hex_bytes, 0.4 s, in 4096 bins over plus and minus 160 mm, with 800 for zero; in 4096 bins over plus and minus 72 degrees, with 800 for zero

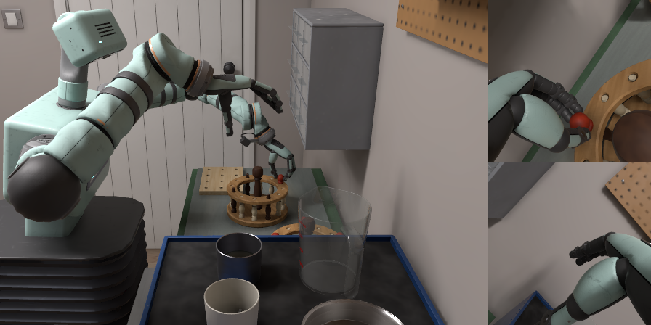R 16 266 835, 43 90 8, 89 -43 17, 81, tips 13 -10 103, 18 89 104, 3 90 105. L 111 587 1281, 0 100 0, -97 0 25, 15, tips 13 -24 104, 20 -53 105, 5 -52 105. Base. Camera 710, 0 39 92, 100 0 0

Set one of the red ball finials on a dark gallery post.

8008008008008008000008008008008008008008008008007FF801804800800800BA97FB85C80B8077B68088017B580A800800800
